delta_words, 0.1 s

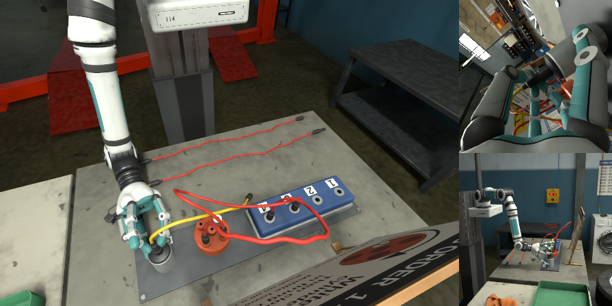R -155 513 179, 50 23 -84, 86 3 52, 13, tips 0 -16 146, 89 -29 145, 4 12 145, -10 11 145, -90 -29 145. Base. Camera 637, 2 75 66, 100 -2 0

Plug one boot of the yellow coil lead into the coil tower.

R down 8 away 4 tipaway 1 close 13t500525483i500500500m491482487r513484488l500500500 B500500500
